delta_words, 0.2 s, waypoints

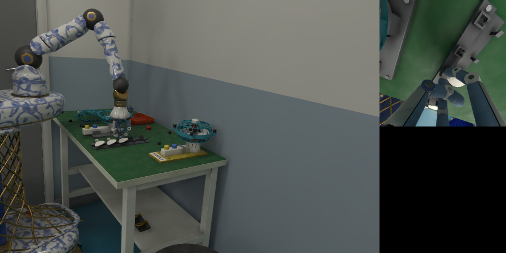R -307 469 1404, 0 100 0, 58 0 -81, 21, tips 0 28 103, 13 6 147, -11 6 146. Base. Camera 509, 2 27 96, 100 -9 0

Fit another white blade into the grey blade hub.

R left 1 down 1 tipaway 0 close 15t500499498i494498497m505498498 B500500500
